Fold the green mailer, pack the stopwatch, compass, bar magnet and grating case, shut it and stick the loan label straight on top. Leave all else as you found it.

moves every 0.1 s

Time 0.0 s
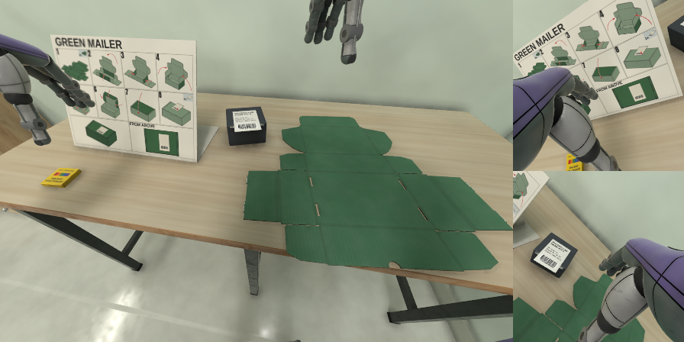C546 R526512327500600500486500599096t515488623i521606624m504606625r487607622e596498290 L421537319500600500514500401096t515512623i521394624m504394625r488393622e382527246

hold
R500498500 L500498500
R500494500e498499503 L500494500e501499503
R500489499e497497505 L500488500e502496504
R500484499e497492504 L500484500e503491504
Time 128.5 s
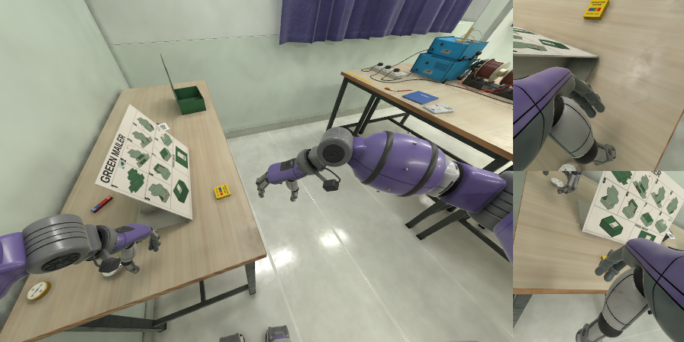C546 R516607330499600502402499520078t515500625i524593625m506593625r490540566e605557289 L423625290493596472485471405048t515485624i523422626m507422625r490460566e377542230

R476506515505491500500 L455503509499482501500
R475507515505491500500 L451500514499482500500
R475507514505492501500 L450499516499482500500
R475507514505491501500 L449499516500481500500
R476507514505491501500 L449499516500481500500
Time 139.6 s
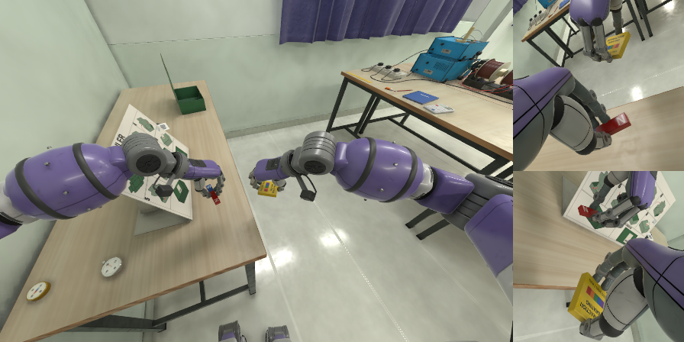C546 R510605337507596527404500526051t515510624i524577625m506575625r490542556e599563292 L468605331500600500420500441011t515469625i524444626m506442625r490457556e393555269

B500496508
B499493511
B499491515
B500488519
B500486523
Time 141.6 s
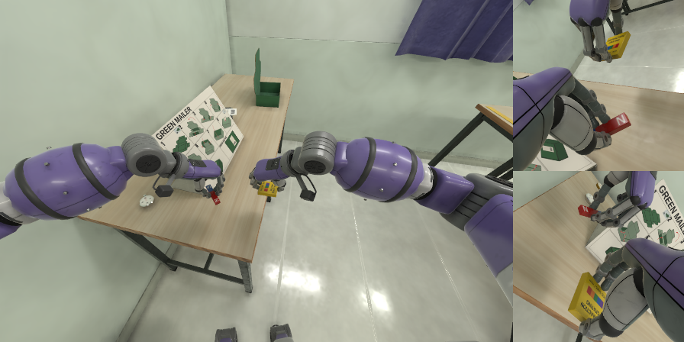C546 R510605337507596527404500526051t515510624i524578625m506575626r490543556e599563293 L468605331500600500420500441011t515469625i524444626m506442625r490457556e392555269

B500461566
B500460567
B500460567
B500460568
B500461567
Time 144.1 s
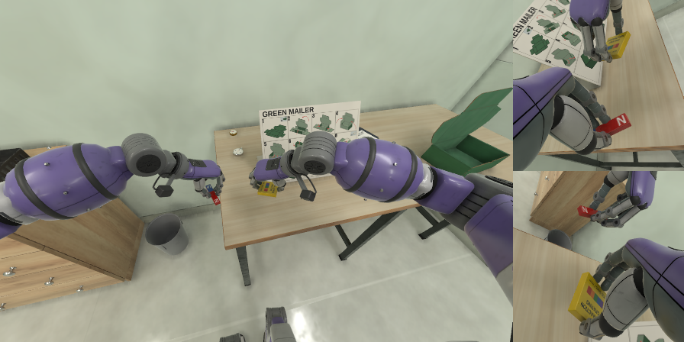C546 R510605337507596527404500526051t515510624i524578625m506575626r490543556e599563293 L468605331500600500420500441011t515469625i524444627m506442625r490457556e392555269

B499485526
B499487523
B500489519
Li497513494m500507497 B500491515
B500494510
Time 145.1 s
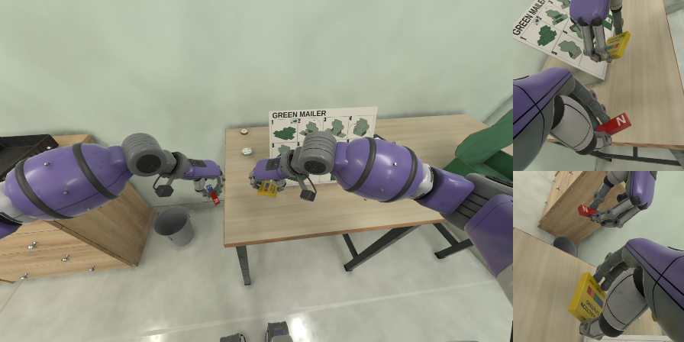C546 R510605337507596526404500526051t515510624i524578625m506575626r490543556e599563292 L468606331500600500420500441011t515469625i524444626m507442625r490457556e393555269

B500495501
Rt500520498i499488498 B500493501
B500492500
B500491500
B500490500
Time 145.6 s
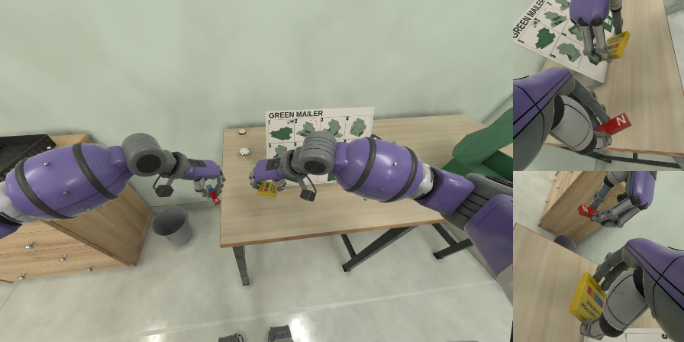C546 R510605337507596527404500526051t514510624i524578625m506575626r490543556e599563293 L468606331500600500420500441011t515469625i524444626m507442625r490457556e393555269

B500489501
B500488501
B499487501
B499485501
Rt502520498m500493498 B500483501
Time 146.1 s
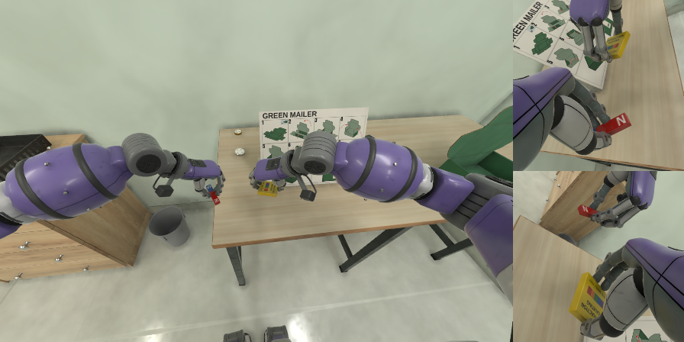C546 R510605337507596527404500526051t514510624i524578625m506575626r490543556e599563293 L468606331500600500420500441011t515469625i524444626m507442625r490457556e393555269

B500482500
B500481500
B499480501
B499479502
B499477501
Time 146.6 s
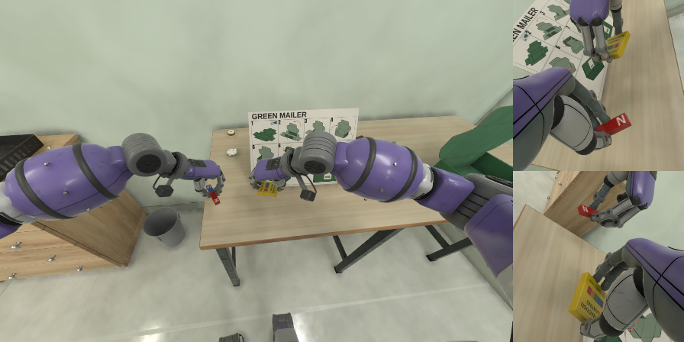C546 R510605337507596527404500526051t514510624i524578625m506575626r490543556e599563293 L468605331500600500420500441011t515469625i524444626m507442625r490457556e393555269

B500476501
B500475501
B499474502
B499473502
B499472501
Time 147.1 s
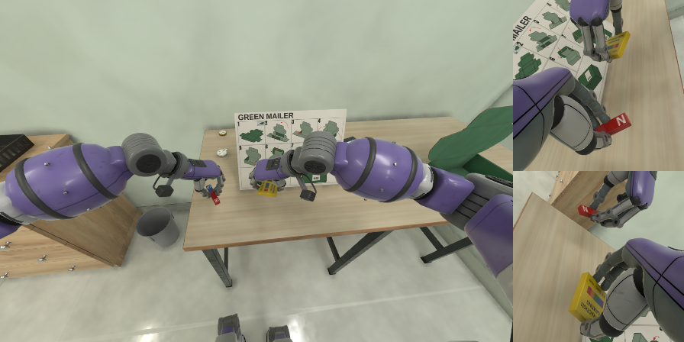C546 R510605337507596527404500526051t514510624i524578625m506575626r490543556e599563293 L468606331500600500420500441011t515469625i524444626m507442625r490457556e393555269

Rt503520498 B499471501
B500470501
B500469502
B499468502
B499468502
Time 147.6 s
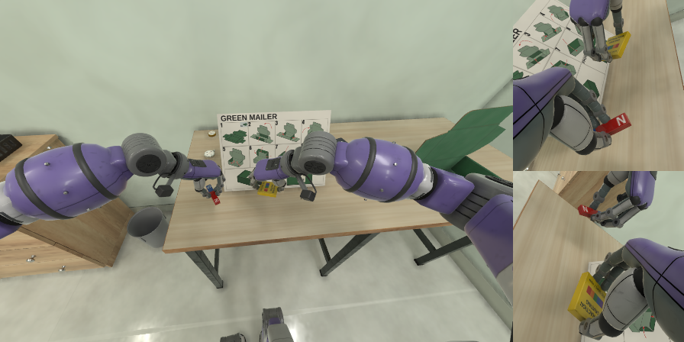C546 R510605337507596526404500526051t515510625i524578625m506575626r490543556e599563292 L468606331500600500420500441011t515469625i524444626m507442625r490457556e393555269

B499467501
Lt505479492 B499466501
B499464502
B499464502
B499463502
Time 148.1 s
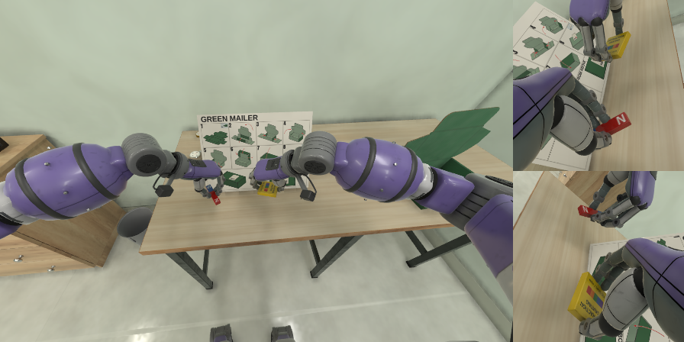C546 R510605337507596527404500526051t515510625i524578625m506575626r490543556e599563292 L468605331500600500420500441011t516468624i524443626m507442625r490457556e392555269

B499463502
B500462502
B500462502
B499462502
B499461502
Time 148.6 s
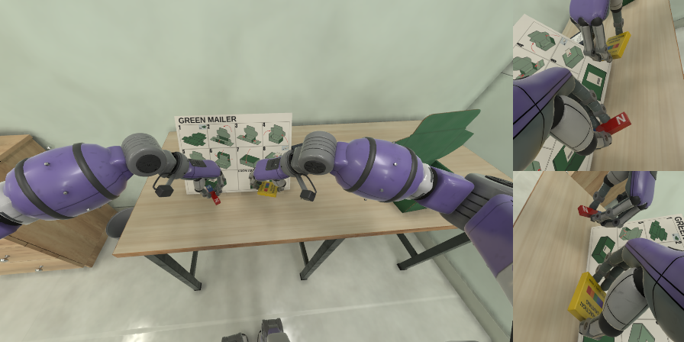C546 R510605337507596526404500526051t515510625i524578625m506575626r490543556e599563292 L468606331500600500420500441011t516468624i524443626m507442625r490457556e393555268

Rt501520498 B499461502
B499460502
B499459502
B499459502
B499459502
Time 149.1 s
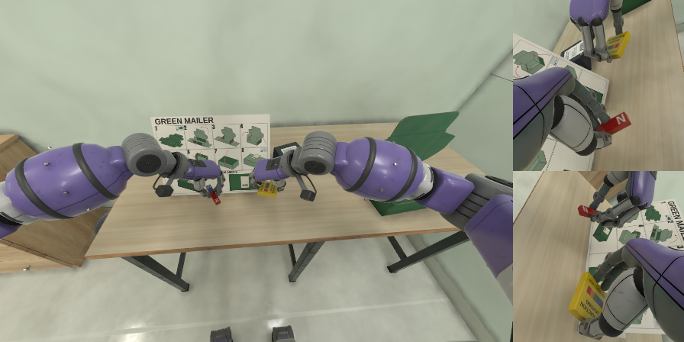C546 R510605337507596527404500526051t515510625i524578625m506575626r490543556e601563293 L468605331500600500420500441011t516468624i524443626m507442625r490457556e395555269

B499459502
B499459502
B499460502
B499459502
B499459502
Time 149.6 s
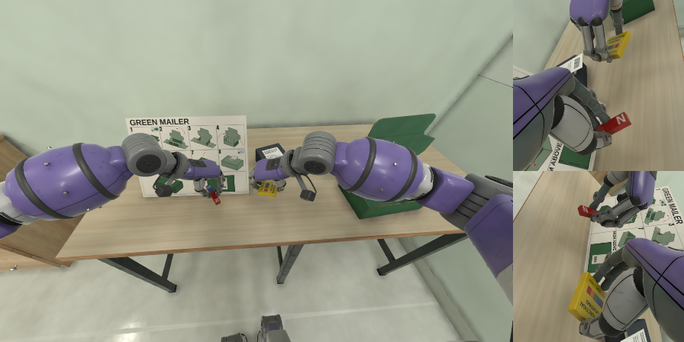C546 R510605337507596527404500526051t515510625i524578625m506575626r490543556e599563293 L468605331500600500420500441011t516468624i524443626m507442625r490457556e393555269

B499459502
B499459502
B499459502
Rt500520498 B499460502
B499460502
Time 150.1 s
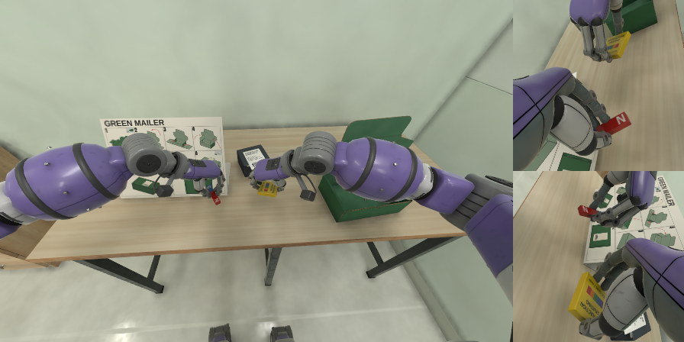C546 R510605337507596527404500526051t515510625i524578625m506575626r490543556e599563293 L468605331500600500420500441011t516468624i524443626m507442625r490457556e392555269

Lt503479493 B499460502
B499461502
B499460502
B499460502
B499461502
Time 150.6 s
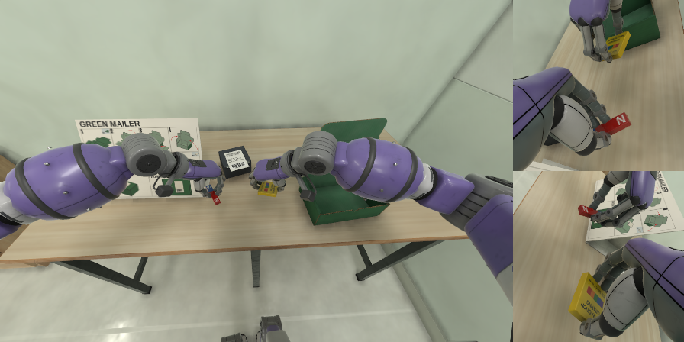C546 R510605337507596527404500526051t514510625i524578625m506575626r490543556e601563293 L468605331500600500420500441011t515468624i524444626m507442625r490457556e394555269

B499461502
B500463502
B500463502
B499463502
B499464502
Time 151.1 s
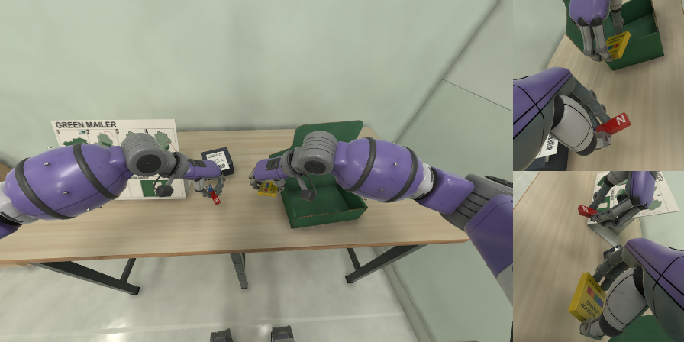C546 R510605337507596526404500526051t514510625i524578625m506575626r490543556e599563292 L468606331500600500420500441011t515468624i524444626m507442625r490457556e392555268

B499465502
B499465502
B499466501
B499467501
B499469502
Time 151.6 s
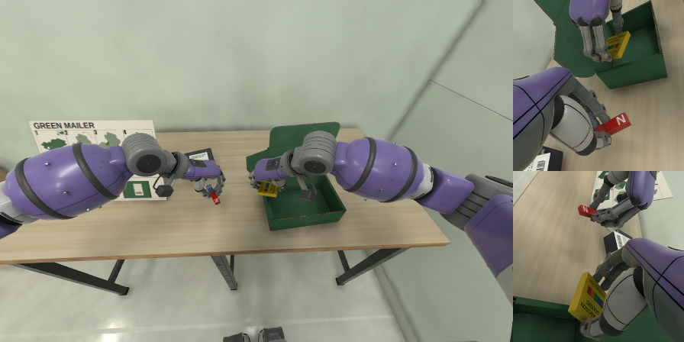C546 R510605337507596527404500526051t514510625i524578625m506575626r490543556e600563293 L468605331500600500420500441011t515468624i524444626m507442625r490457556e394555269

B499469502
B500469502
B500470501
Rt502520498 B499472501
B499473501
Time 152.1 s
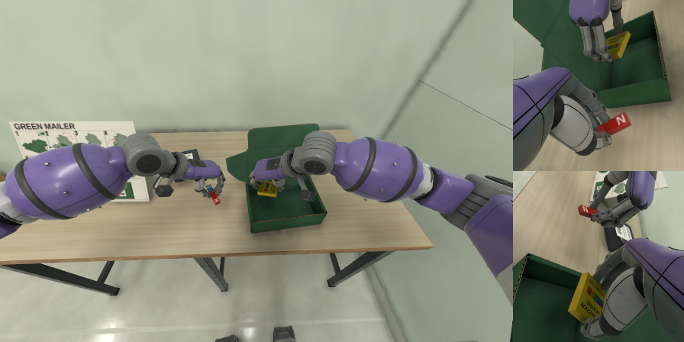C546 R510605337507596526404500526051t514510625i524578625m506575626r490543556e598563292 L468606331500600500420500441011t515468624i524444626m507442625r490457556e392555268

B499473502
B499475502
B500476501
B500477501
B500478501
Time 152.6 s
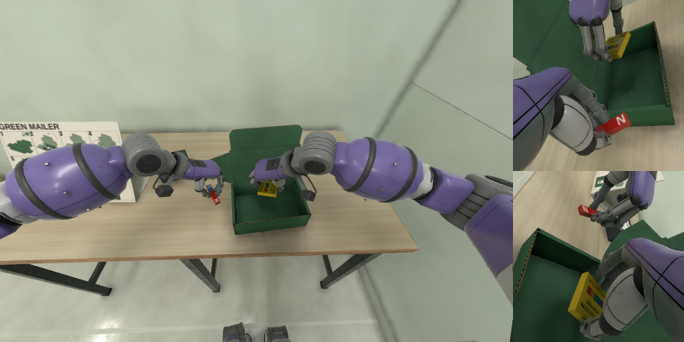C546 R510605337507596527404500526051t515510625i524578625m506575626r490543556e599563292 L468605331500600500420500441011t515468624i524444626m507442625r490457556e392555269

R500500500 B499479501
B499481501
B499482501
B500483501
B500484501
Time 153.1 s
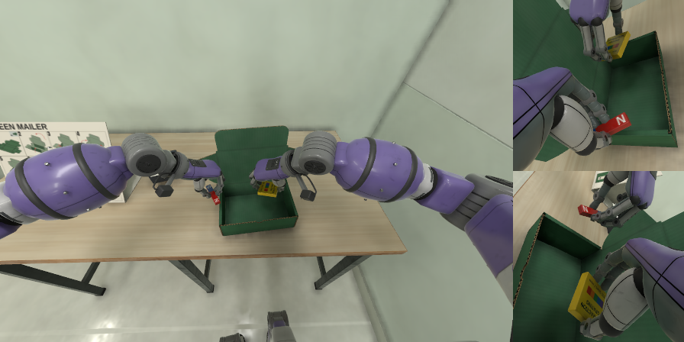C546 R510605337507596527404500526051t515510625i524578625m506575626r490543556e599563293 L468605331500600500420500441011t515468624i524444626m507442625r490457556e392555269

B500486501
B500487500
B499488500
B499489501
B500490501
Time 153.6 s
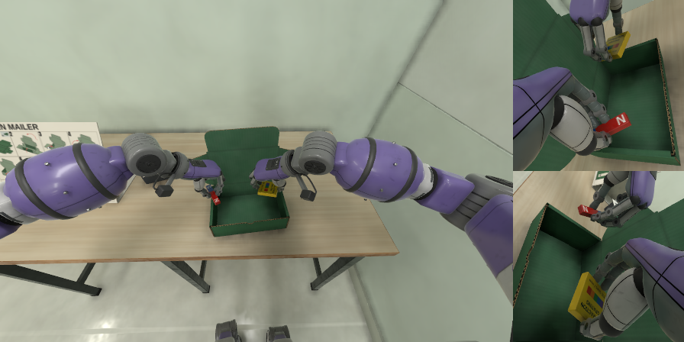C546 R510605337507596527404500526051t515510625i524578625m506575626r490543556e599563292 L468605331500600500420500441011t515468624i524444626m507442625r490457556e392555269

B500492500
B500494500
B500495500
B500496500
hold
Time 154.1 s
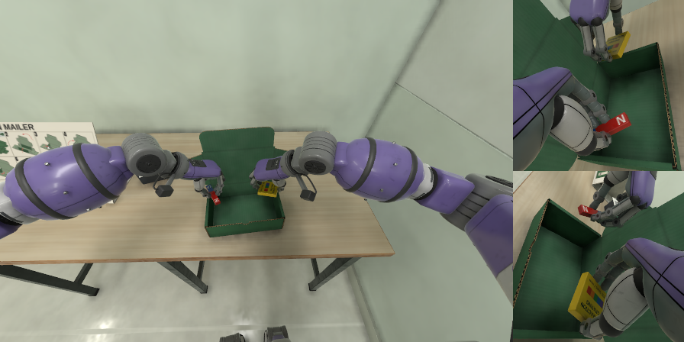C546 R510605337507596527404500526051t515510625i524578625m506575626r490543556e599563293 L468605331500600500420500441011t515468624i524444626m507442625r490457556e392555269

B500499500
hold
hold
hold
R522500499495502502500 L513503498500506500500
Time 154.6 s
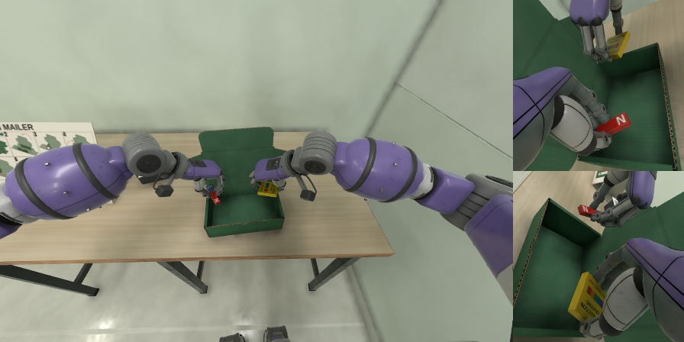C546 R510605337507596527404500526051t515510625i524578625m506575626r490543556e599563292 L468605331500600500420500441011t515468624i524444626m507442625r490457556e392555269

R543500498490504503500 L525506496500513500500
R551499498489505504500 L530506495500515500500
R551499498488506504500 L530506495500515500500
R551500498488506504500 L530507495500516500500
R547500498489505504500 L529507495500516500500
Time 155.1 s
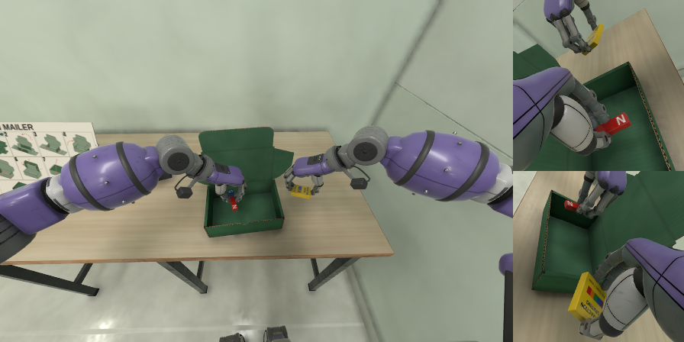C546 R538605335501600504407500536051t515510625i524578625m506575626r490543556e615552279 L485610328500600500405500467011t515468624i524444626m507442625r490457556e401559278

R529500498493503503500 L529507495500515500500
R510500500 L527506495500514500500
R501500500 L516504497500508500500
hold
L500500500
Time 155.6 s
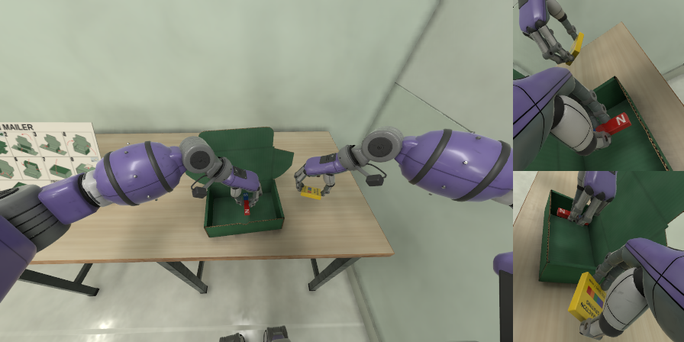C546 R543605335499600500407499538051t515510625i524578625m506575626r490543556e618549275 L494612327500600500401500483011t515468624i524444626m507442625r490457556e409561283

L500499500500500499500
hold
L500500500500500500500
L500503500
L500519500
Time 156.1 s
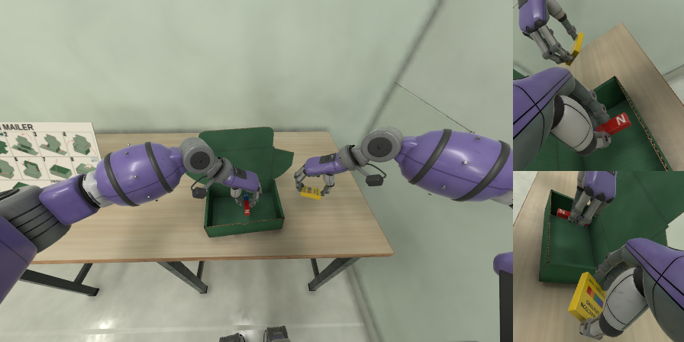C546 R543605335500600500407500538051t515510625i524578625m506575626r490543556e617549275 L494613327500600500401500483011t515468624i524444626m507442625r490457556e409561283

L500535500
L500543500e507516496
L500540500
L499532500
L500521500
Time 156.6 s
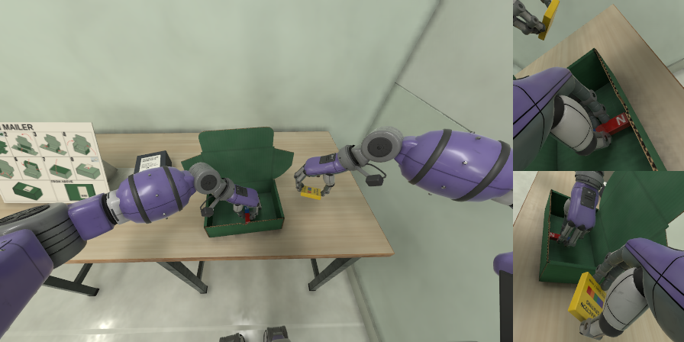C546 R543605335500600500407500538051t515510625i524578625m506575626r490543556e617549275 L494632327500600500401500483011t515468624i524444626m507442625r490457556e413569281

L500516500
L500514499
L500508499
L500502500
Rt503520498
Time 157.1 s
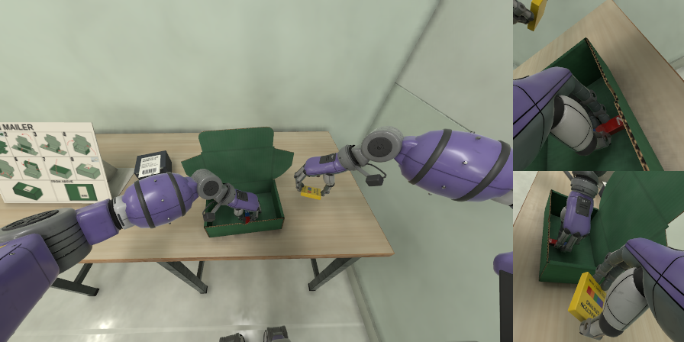C546 R543605335500600500407500538051t515510625i524578625m506575626r490543556e617549275 L494638327500600500401500483011t515468624i524444626m507442625r490457556e414572280

hold
hold
Lt505479493m499508496
L500500500t502489497i498507498m499504498
Lt499500500i500501500m500500501
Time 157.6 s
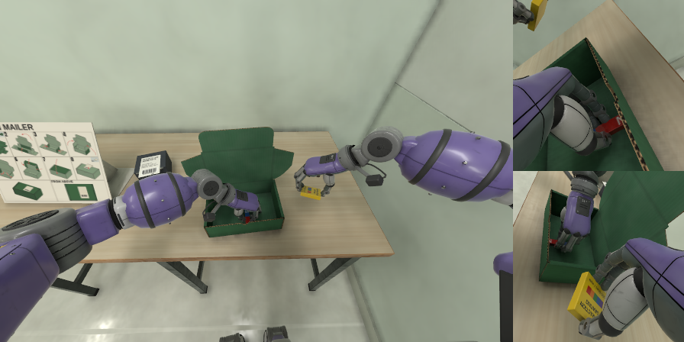C546 R543605335500600500407500538051t516510625i524578625m506575625r490543556e617549275 L494638327500600500401500483011t516469624i524443626m507442625r490457556e414572280

Lt500501500i500499500m500499500
L500499500t500501500i500499500m500498500
Rt501520497m500493498 Lt500501499i500498499m500498499
Lt500502500i500497500m500497500
Lt500507500i500489500m500492500r500501504
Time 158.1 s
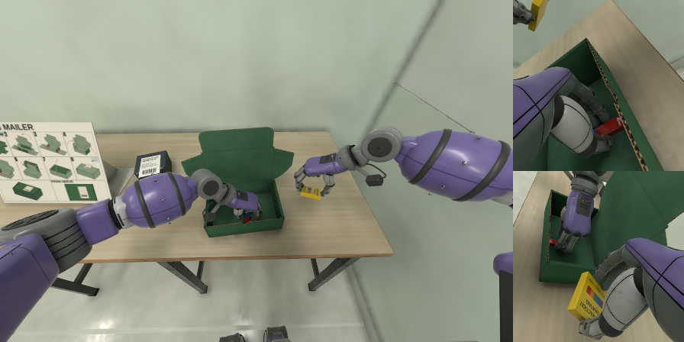C546 R543605335500600500407500538051t516510624i524578625m506575625r490543556e617549275 L494638327500600500401500483018t515472624i524440626m507438625r490457556e414572280

Lt500506500i499490500r500501505
Lt500502500i499494499r500501505
Lr500501505
Lt500498500r500501505
Lr500501504
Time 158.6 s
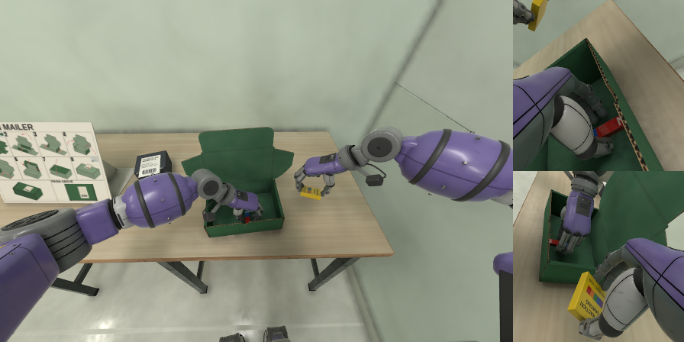C546 R543605335500600500407500538051t516510624i524578625m506575625r490543556e617549275 L494638327500600500401500483028t515475624i523432625m507432625r490459565e414572280

Rt500520498
L500499500
L500493500
L500481501
L499471503
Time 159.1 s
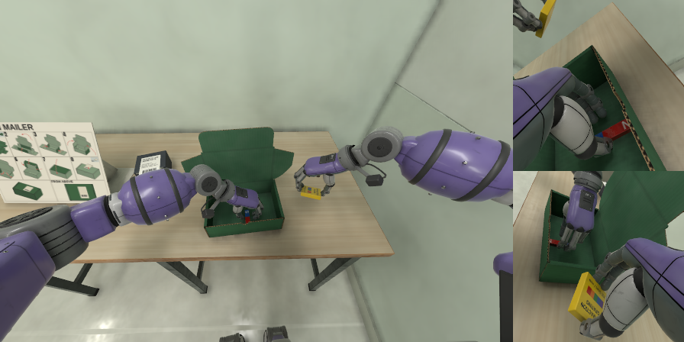C546 R543605335500600500407500538051t515510624i524578625m506575625r490543556e617549275 L494632327500600500401500483028t515475624i523432625m507432625r490460566e413571281

L499465504
L499461506
L499459507e496478510
L499468506
L499484503
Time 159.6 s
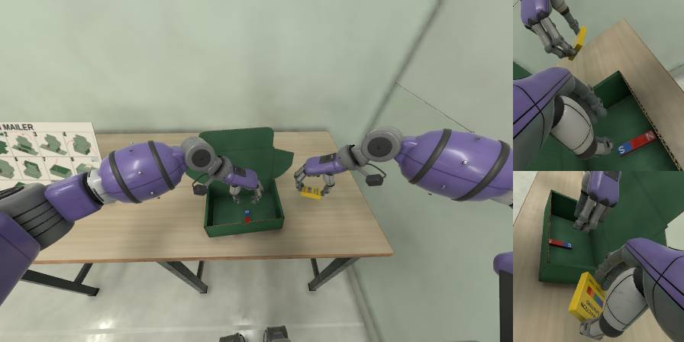C546 R543605335500600500407500538051t515510624i524578625m506575625r490543556e617549275 L493613330500600500401500483028t515475624i523432625m507432625r490460566e410561284

hold
hold
hold
R479502500503497499500 L479500497500495500500
R458504500506494498500 L458499494500489500500
R448505500508492498500 L448499492500487500500
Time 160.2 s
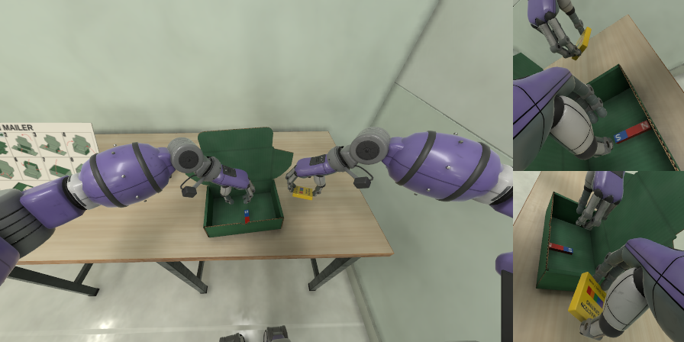C546 R534606335501600504406499534051t515510624i524578625m506575625r490543556e613553280 L484613329500600500403500475028t515475624i523432625m507432625r490460566e403560279

R449504500508492498500 L449499491500488500500
R451504500508492498500e472518526 L451499491500488500500
R451505500508492499500e469517526 L451499491499487500500
R451505500508493499500 L452499492499487500500
R451505500507493498500 L451500492500487500500
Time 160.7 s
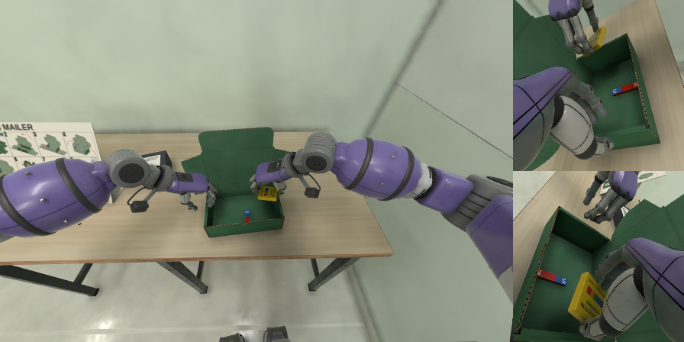C546 R507609335502598519402498519051t515510624i524578625m506575625r490543556e597564293 L457612324500600500412500452028t515475624i523432625m507432625r490460566e387554259

R451504500508493498500 L451499492500488500500
R452505499508493499500 L455499492500489500500
R451505499508492499500 L471499495500492501500
R454505500507492499500 L490500498
R472503501
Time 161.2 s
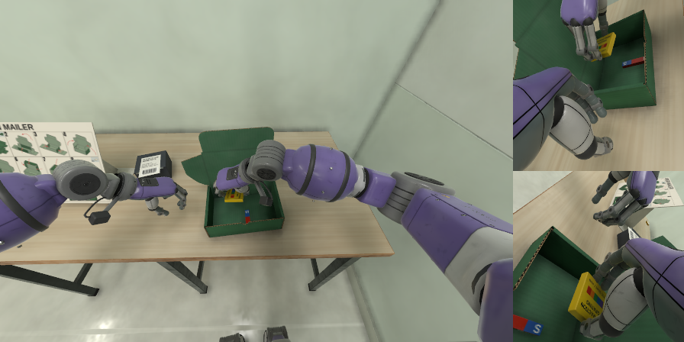C546 R480612336502595533400500505051t515510624i524578625m506575625r490543556e576571303 L439612320500600500421500439028t515475624i523432625m507432625r490460566e381549246

R491501500502499500500
hold
hold
R501519502
R500538504
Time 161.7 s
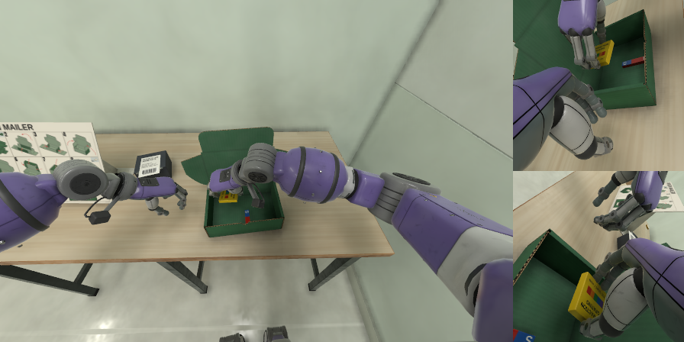C546 R478615336501594534400500504051t515510624i524578625m506575625r490543556e573573302 L439612321500600500421500439028t515475624i523432625m507432625r490460566e380549246

R499544503
R499540503
R500532502500500502500
R501522501500500503500t502520498
R501515501501500503500
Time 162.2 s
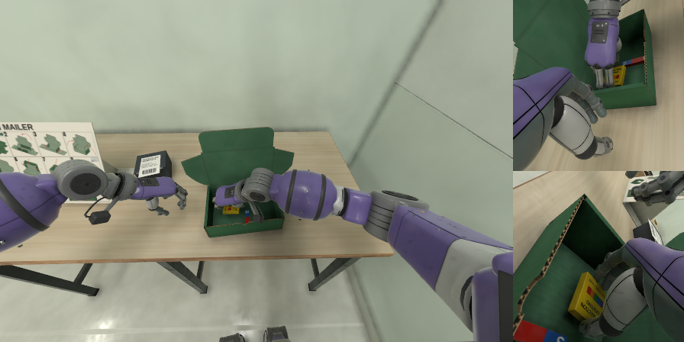C546 R478634337499594534400498504051t515510624i524578625m506575625r490543556e572580297 L439612320500600500421500439028t515475624i523432625m507432625r490460566e381549246

R501514501501500503500
R501508501500500502500
hold
hold
R500500500500500500500
hold
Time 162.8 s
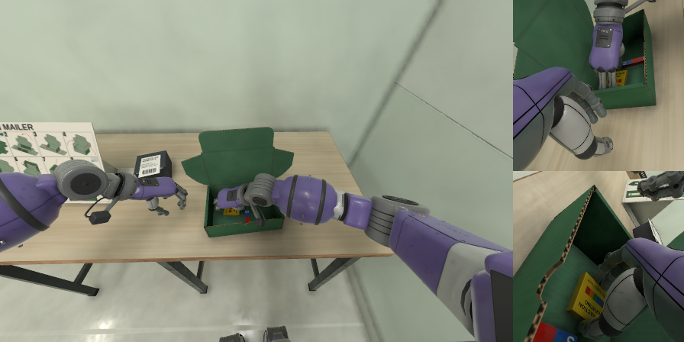C546 R478637338496594535400494504051t515510624i524577625m506575625r490543556e572581296 L439612320500600500421500439028t515475624i523432625m507432625r490460566e381549246

hold
hold
R500500500500500500500
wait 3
Rt501519498
R500501500t500509499i499494499m500497499
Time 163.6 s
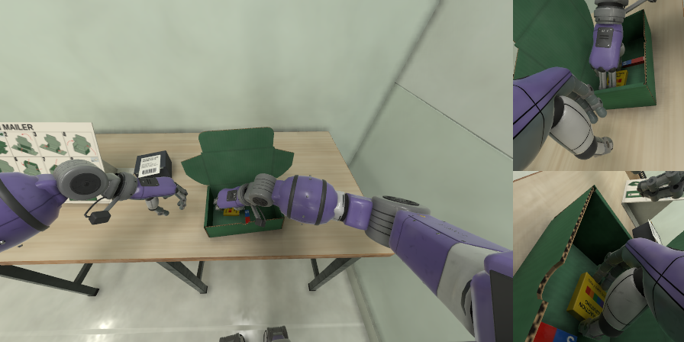C546 R478637338496594535400494504051t515510624i524578625m506575625r490543556e572582296 L439612320500600500421500439028t515475624i523432625m507432625r490460566e380549246

R500502500499500499500t500499500i500501500m500501500
hold
Rt500499500i500502500m500502500
Rt500499500i500502500m500503501
Rt500497500i500503500m500505501
